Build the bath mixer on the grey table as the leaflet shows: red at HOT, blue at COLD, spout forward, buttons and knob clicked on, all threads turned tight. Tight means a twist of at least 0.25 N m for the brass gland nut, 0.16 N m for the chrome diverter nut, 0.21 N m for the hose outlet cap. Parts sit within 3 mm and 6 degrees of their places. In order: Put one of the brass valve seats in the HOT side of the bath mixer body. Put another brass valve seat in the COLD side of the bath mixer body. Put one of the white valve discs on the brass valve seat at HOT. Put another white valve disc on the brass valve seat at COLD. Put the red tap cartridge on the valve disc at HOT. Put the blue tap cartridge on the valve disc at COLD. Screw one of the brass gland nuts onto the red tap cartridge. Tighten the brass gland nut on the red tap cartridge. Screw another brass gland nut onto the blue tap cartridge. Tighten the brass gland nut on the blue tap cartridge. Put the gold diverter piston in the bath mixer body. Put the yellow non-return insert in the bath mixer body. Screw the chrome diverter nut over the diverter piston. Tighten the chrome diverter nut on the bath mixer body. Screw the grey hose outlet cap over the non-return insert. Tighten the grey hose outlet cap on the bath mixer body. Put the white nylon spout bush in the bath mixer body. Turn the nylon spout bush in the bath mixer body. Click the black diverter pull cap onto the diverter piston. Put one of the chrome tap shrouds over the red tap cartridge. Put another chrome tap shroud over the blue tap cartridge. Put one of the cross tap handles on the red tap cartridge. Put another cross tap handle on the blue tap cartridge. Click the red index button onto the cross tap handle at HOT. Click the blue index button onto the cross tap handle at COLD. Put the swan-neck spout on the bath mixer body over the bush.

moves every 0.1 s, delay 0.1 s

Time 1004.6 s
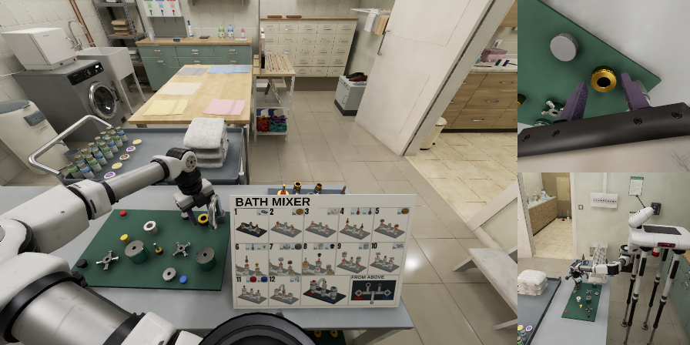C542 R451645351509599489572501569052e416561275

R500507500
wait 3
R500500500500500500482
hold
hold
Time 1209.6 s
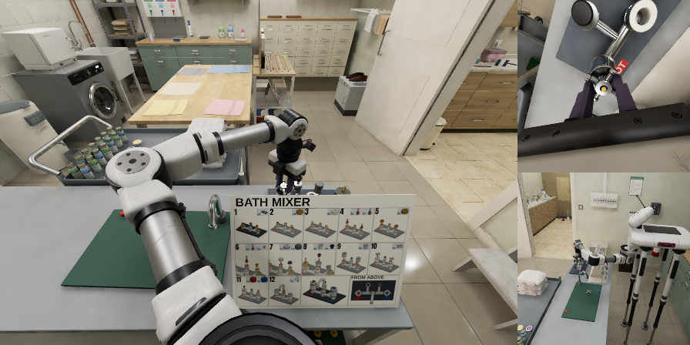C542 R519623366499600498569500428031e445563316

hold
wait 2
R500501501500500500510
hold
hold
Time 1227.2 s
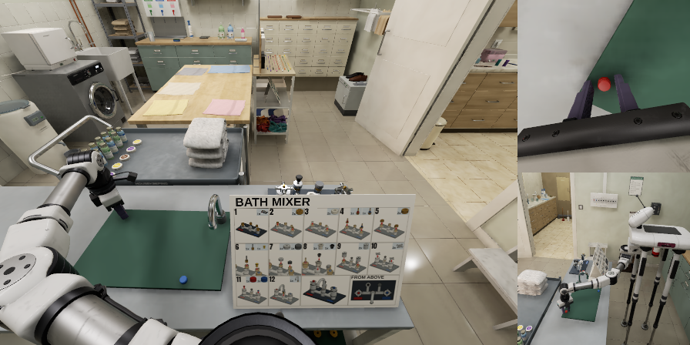C542 R377648358500600499569500427034e414581276

hold
hold
R500496500
R500490500
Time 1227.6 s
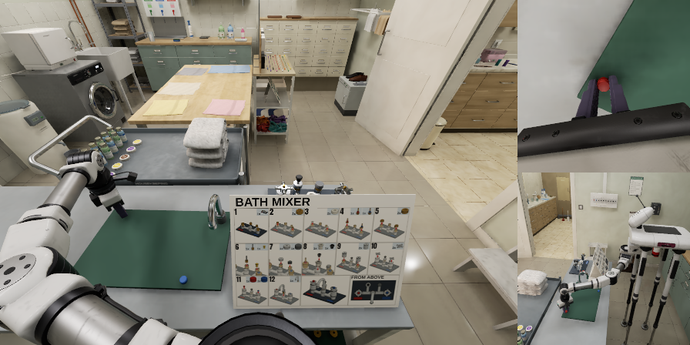C542 R377648358500600499569500427018e414581276

R508483500
R522479501
R539478502
R553479503
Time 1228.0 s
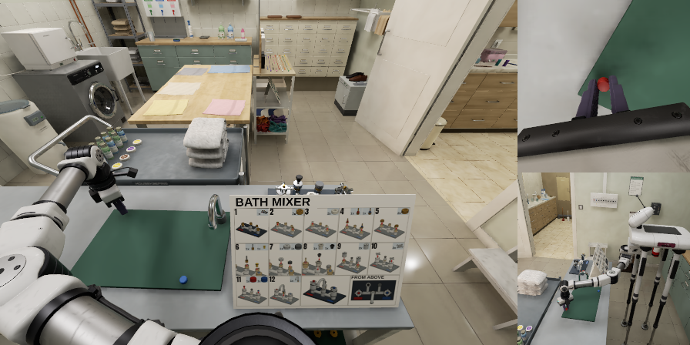C542 R380642358499600499569500427018e413578274

R561483503
R564485503
R565487503
R565487503
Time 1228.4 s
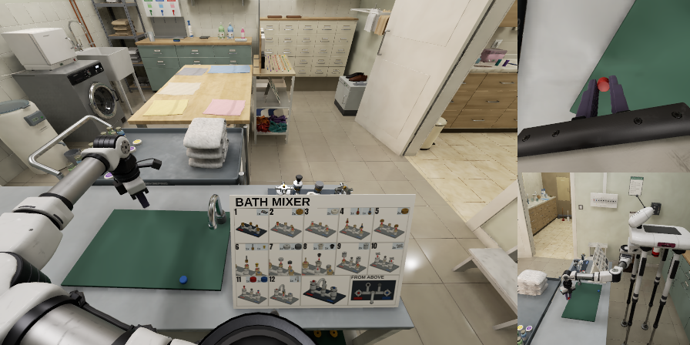C542 R403635359499600499569500427018e412573270

R565488503e503494508
R565488503e504495511
R565488503
R565488503
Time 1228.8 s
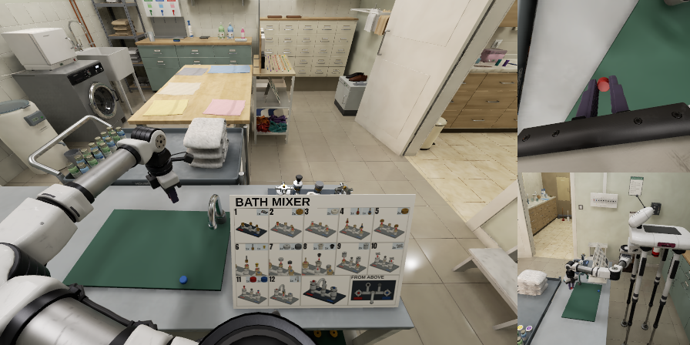C542 R429630361499600500569500427018e413570272

R565488503
R565487503
R564487503499500500500
R564488503
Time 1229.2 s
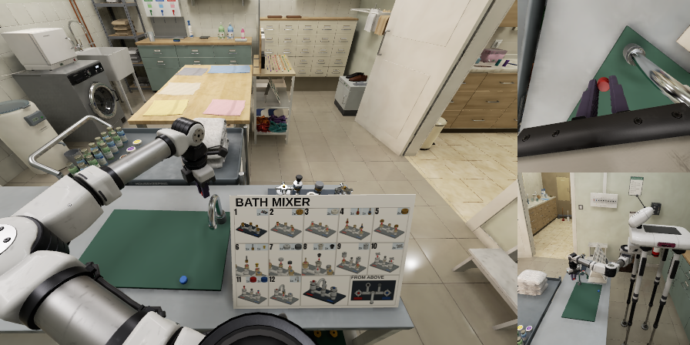C542 R455625362499600500569500427018e417566281

R564488503
R565488503
R564488503
R564488503
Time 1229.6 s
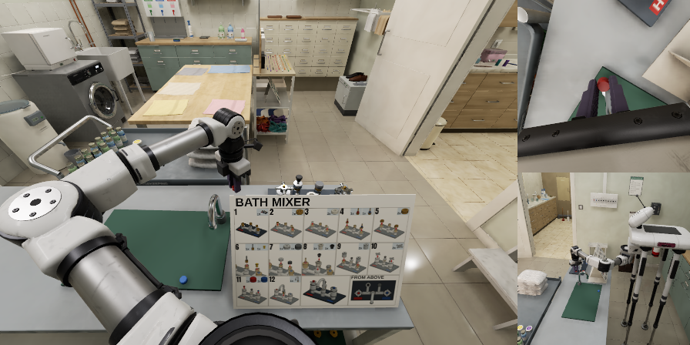C542 R481620363498600499569500427018e425561295

R563489503
R563491503e534496534
R554495502
R539500502
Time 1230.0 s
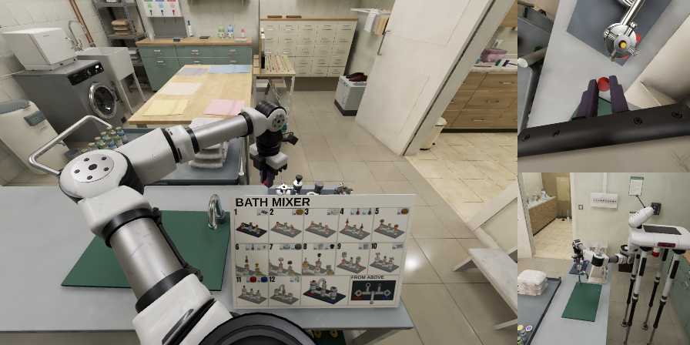C542 R507615365498600499569500427018e438558309

R523503501
R510502501
hold
hold
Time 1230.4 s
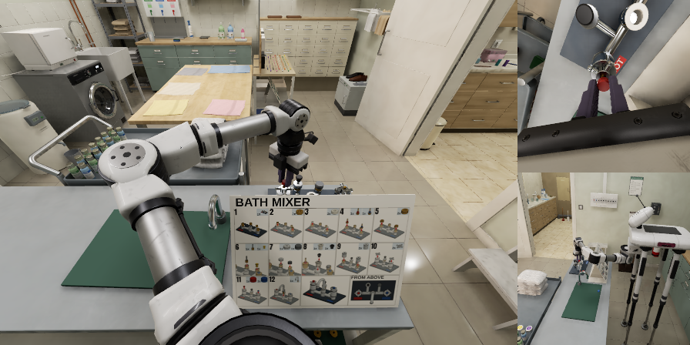C542 R519616365499600499569500427018e445558315

hold
R499504500
R499508500
R499510500
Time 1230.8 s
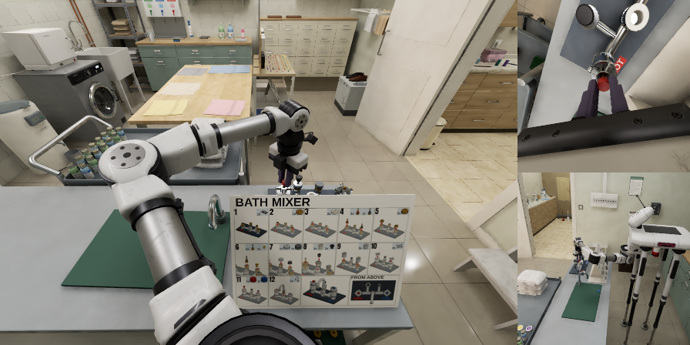C542 R518616366499600499569500427018e445558315

R500508500
R500507500
R500506500
R500506500
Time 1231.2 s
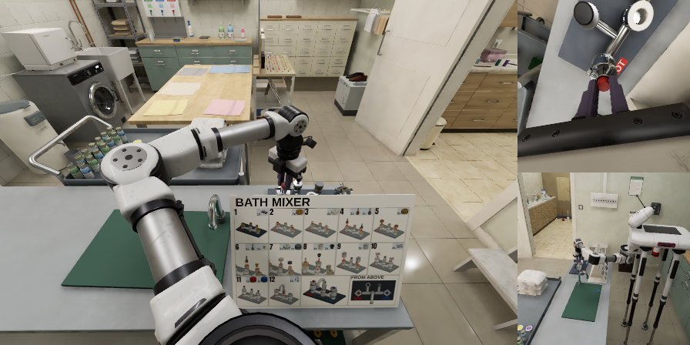C542 R518619366499600499569500427018e445560315

R500508500
R500508500
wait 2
R500505500
R500503500
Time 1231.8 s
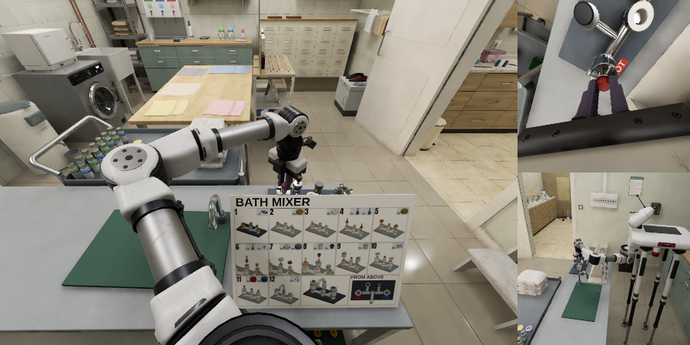C542 R518620366499600500569501427018e445560316

R500501500
R500499500
R500498500
hold
hold
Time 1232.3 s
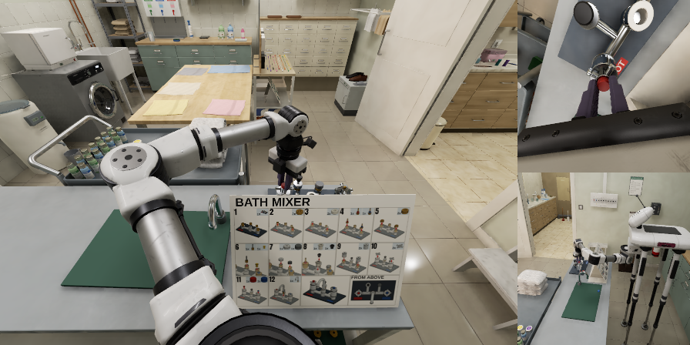C542 R518619366499600499569500427018e445560315

R500498500500500500513
hold
hold
hold
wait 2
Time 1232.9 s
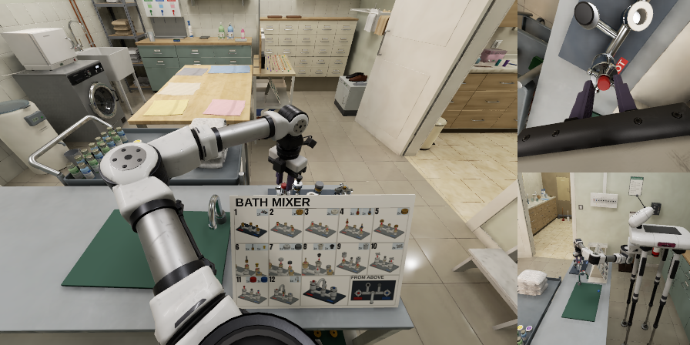C542 R518619366499600499569500427031e445560315

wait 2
R500493500
R498483499
R488470496
R475463493
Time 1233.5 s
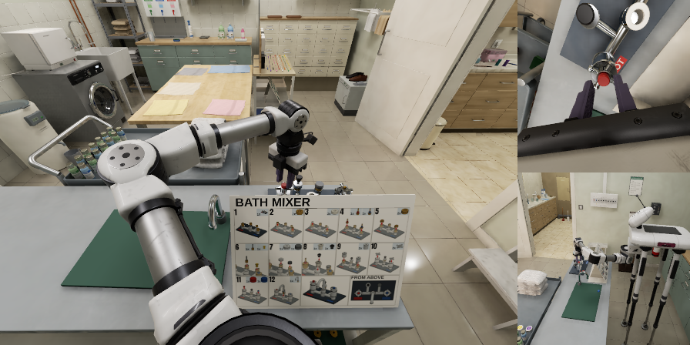C542 R518615365499600499569500427031e445558315

R459467489
R447478485
R439491482
R438499480
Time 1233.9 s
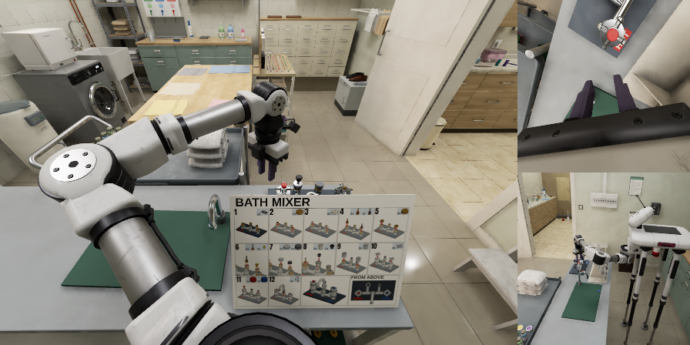C542 R500603360499600499569500428031e435553304

R439503476
R442504472
R446504465
R450505459
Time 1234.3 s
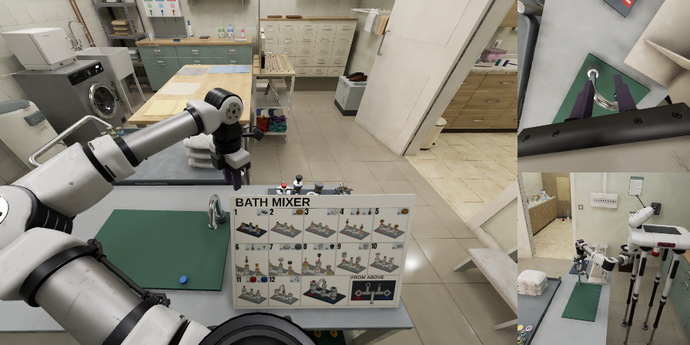C542 R476604350499600499569500428031e421555284

R456504453500500500500e477514438
R461504448
R467506444
R471509442
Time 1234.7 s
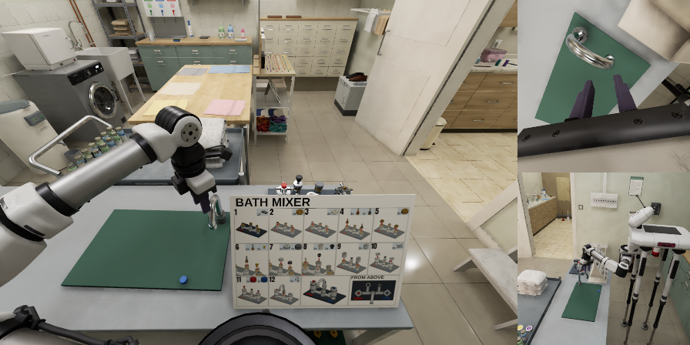C542 R459606330499600500569500427031e412561259

R475517444e501502427
R477527448e506505430
R482539458e507515444
R487547471
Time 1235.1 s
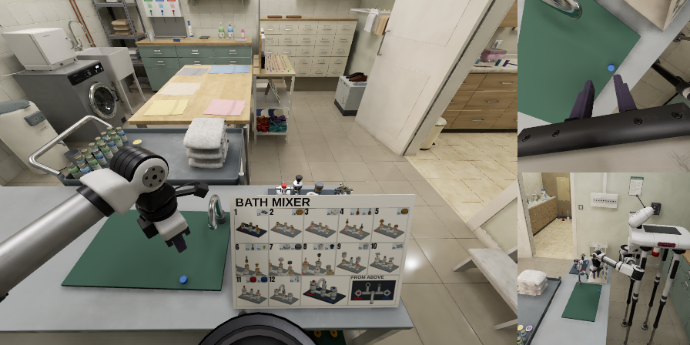C542 R449614308499600500569500427031e411564230

R493543485
R497531493
R500516498
R500506499
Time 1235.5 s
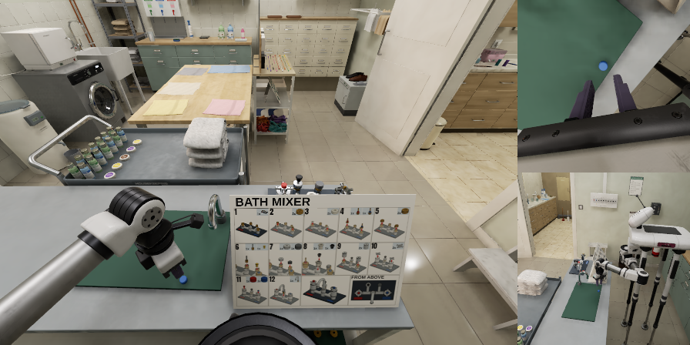C542 R447629302500600499569500427031e413573219

hold
hold
hold
R500508501
R500518502
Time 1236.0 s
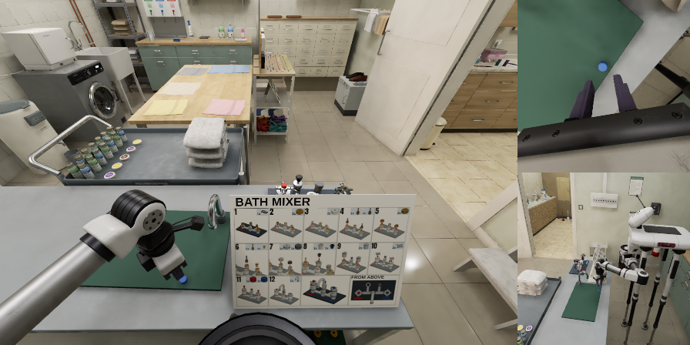C542 R447630302499600499569500427031e413573219

R500527502
R500529502
R500527501
R500523500
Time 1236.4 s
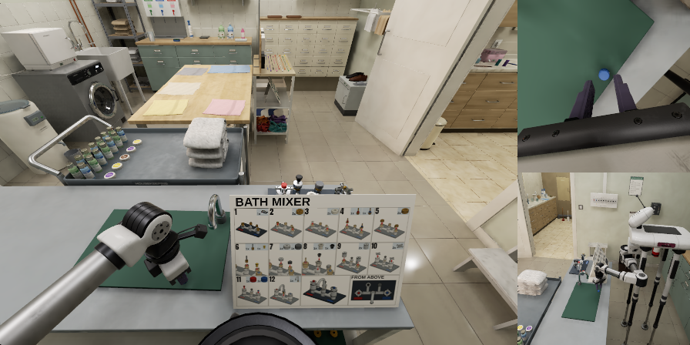C542 R447641302500600499569500427031e412578220

R500518499
R500513500
R500507500
hold
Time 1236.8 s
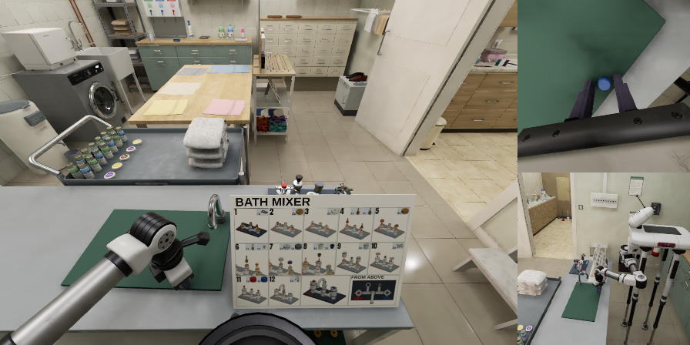C542 R447647302500600499569500427031e412581220

hold
hold
R500500500500500500480
hold
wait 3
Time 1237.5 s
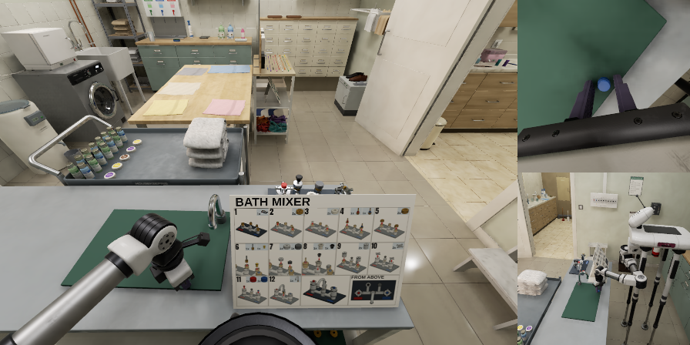C542 R447648302500600499569500427025e412582220

hold
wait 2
R500496500
R500489500
R501476500e499492499
